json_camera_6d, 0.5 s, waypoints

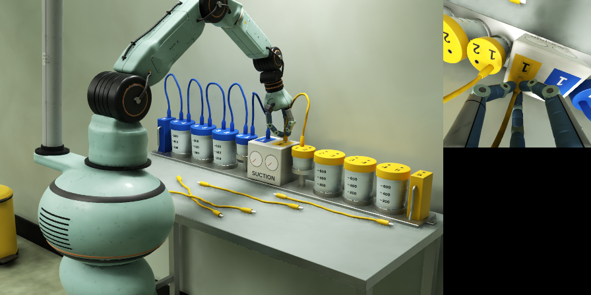R 209 -50 2041, 25 91 31, -59 -11 80, 7, tips 0 -11 144, 10 6 145, -10 7 145. Base. Camera 676, 0 -96 -27
{"arm": {"position": [0.209, -0.050, 2.041], "rotation": [-0.770, 0.387, -0.506, -0.585, -0.115, 0.803], "gripper": 0.007, "thumb": [0.000, -0.011, 0.144], "index": [0.010, 0.006, 0.145], "middle": [-0.010, 0.007, 0.145]}, "base": [0.000, 0.000, 0.000]}

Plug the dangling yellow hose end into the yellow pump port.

{"arm": {"position": [0.211, -0.035, 2.045], "rotation": [-0.771, 0.385, -0.508, -0.586, -0.115, 0.802], "gripper": 0.044, "thumb": [0.000, 0.023, 0.118], "index": [-0.029, -0.017, 0.102], "middle": [0.030, -0.017, 0.101]}, "base": [0.000, 0.000, 0.000]}
